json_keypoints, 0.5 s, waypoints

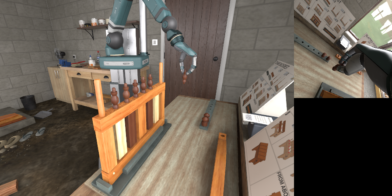R 307 472 1074, 2 -9 -100, 41 91 -7, 9, tips 15 34 124, 21 57 125, 4 59 125. Base. Camera 1042 437 1199, -92 -21 -34, -21 98 -2
{"arm": {"points": [304.7, 482.8, 1193.8, 301.5, 459.0, 1075.3, 313.4, 485.5, 1073.2], "thumb": [15.2, 34.3, 124.4], "index": [20.7, 57.4, 124.7], "middle": [3.8, 59.5, 125.4]}, "base": [0.0, 0.0, 0.000]}

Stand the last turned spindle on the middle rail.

{"arm": {"points": [421.7, 391.0, 1248.9, 414.8, 372.7, 1130.1, 427.8, 387.9, 1128.7], "thumb": [15.7, 46.9, 120.4], "index": [20.4, 50.5, 122.2], "middle": [4.5, 54.4, 123.7]}}
